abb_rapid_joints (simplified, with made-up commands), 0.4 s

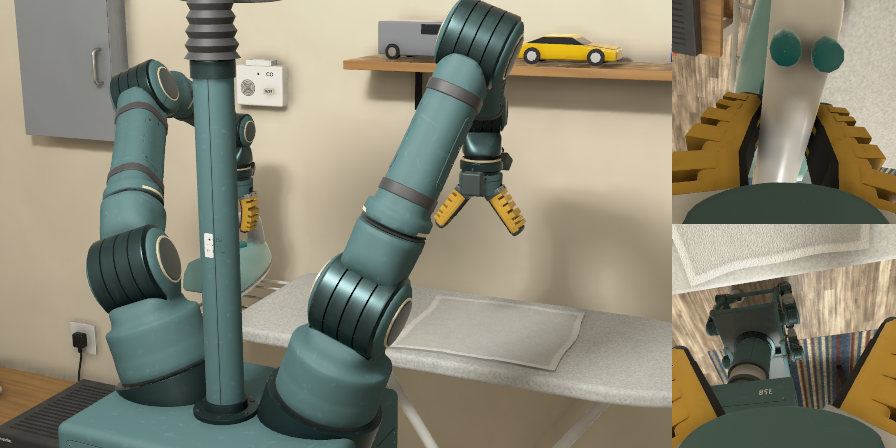R joints 0 12 6 111 -24 61 18, 473 -212 1113, 0 0 -100, 0 -100 0, 87. L joints 15 39 5 74 -26 66 1, 630 352 1028, 0 0 -100, 4 -100 0, 25. Torso joints 115. Camera -1028 -663 1521, 87 42 -25, 43 -90 -1
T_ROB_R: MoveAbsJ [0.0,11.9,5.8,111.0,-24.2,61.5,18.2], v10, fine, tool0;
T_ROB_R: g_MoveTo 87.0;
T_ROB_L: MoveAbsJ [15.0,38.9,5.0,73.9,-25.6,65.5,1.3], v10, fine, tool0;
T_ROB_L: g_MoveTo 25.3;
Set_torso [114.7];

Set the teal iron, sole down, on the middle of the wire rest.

T_ROB_R: MoveAbsJ [0.0,11.8,5.7,111.2,-24.2,61.4,18.1], v10, fine, tool0;
T_ROB_L: MoveAbsJ [16.2,40.3,5.1,73.9,-25.9,63.8,-1.4], v60, fine, tool0;
T_ROB_L: g_MoveTo 1.2;
